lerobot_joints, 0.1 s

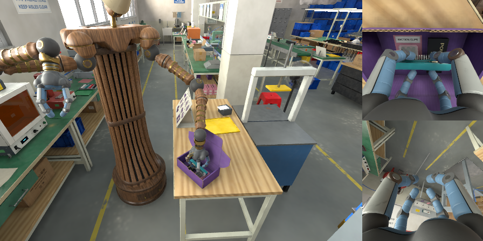R joints 89 95 -67 135 81 -94 1, 550 -470 631, 45 -21 -87, 67 72 17, 37, tips 0 -28 179, 28 -1 179, 0 28 178, -28 0 179. L joints 32 65 -108 65 73 -65 92, 748 205 52, 0 0 -100, -64 -77 0, 59, tips 0 39 179, 39 0 179, 0 -39 179, -39 0 179. Torso joints 546. Base. Camera 1403 -408 1019, -69 48 -54, 58 82 0
{"right_j1.pos": 89.0, "right_j2.pos": 94.5, "right_j3.pos": -67.1, "right_j4.pos": 135.0, "right_j5.pos": 81.0, "right_j6.pos": -93.6, "right_j7.pos": 0.6, "right_grip.pos": 19, "right_thumb_x.pos": 0.0, "right_thumb_y.pos": -27.8, "right_thumb_z.pos": 178.7, "right_index_x.pos": 27.9, "right_index_y.pos": -0.6, "right_index_z.pos": 179.1, "right_middle_x.pos": 0.2, "right_middle_y.pos": 28.5, "right_middle_z.pos": 178.3, "right_ring_x.pos": -28.0, "right_ring_y.pos": -0.3, "right_ring_z.pos": 178.6, "left_j1.pos": 31.8, "left_j2.pos": 65.1, "left_j3.pos": -107.7, "left_j4.pos": 65.3, "left_j5.pos": 72.6, "left_j6.pos": -64.7, "left_j7.pos": 91.8, "left_grip.pos": 30, "left_thumb_x.pos": 0.0, "left_thumb_y.pos": 39.1, "left_thumb_z.pos": 178.9, "left_index_x.pos": 38.9, "left_index_y.pos": -0.2, "left_index_z.pos": 178.8, "left_middle_x.pos": -0.3, "left_middle_y.pos": -39.3, "left_middle_z.pos": 179.2, "left_ring_x.pos": -38.7, "left_ring_y.pos": 0.2, "left_ring_z.pos": 178.6, "t1.pos": 546.1, "forward.pos": 0.0, "left.pos": 0.0, "turn_left.pos": 0.0}

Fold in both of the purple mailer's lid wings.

{"right_j1.pos": 89.0, "right_j2.pos": 94.5, "right_j3.pos": -67.0, "right_j4.pos": 135.1, "right_j5.pos": 81.0, "right_j6.pos": -93.6, "right_j7.pos": 0.6, "right_grip.pos": 19, "right_thumb_x.pos": 0.0, "right_thumb_y.pos": -27.8, "right_thumb_z.pos": 178.8, "right_index_x.pos": 27.8, "right_index_y.pos": -0.5, "right_index_z.pos": 179.1, "right_middle_x.pos": 0.3, "right_middle_y.pos": 28.4, "right_middle_z.pos": 178.3, "right_ring_x.pos": -28.0, "right_ring_y.pos": -0.4, "right_ring_z.pos": 178.6, "left_j1.pos": 33.2, "left_j2.pos": 66.6, "left_j3.pos": -107.0, "left_j4.pos": 68.6, "left_j5.pos": 72.5, "left_j6.pos": -66.8, "left_j7.pos": 93.1, "left_grip.pos": 30, "left_thumb_x.pos": 0.0, "left_thumb_y.pos": 38.8, "left_thumb_z.pos": 178.7, "left_index_x.pos": 39.4, "left_index_y.pos": -0.4, "left_index_z.pos": 178.5, "left_middle_x.pos": -0.4, "left_middle_y.pos": -39.1, "left_middle_z.pos": 179.3, "left_ring_x.pos": -39.3, "left_ring_y.pos": 0.3, "left_ring_z.pos": 178.6, "t1.pos": 546.2, "forward.pos": 0.1, "left.pos": -0.1, "turn_left.pos": 0.0}
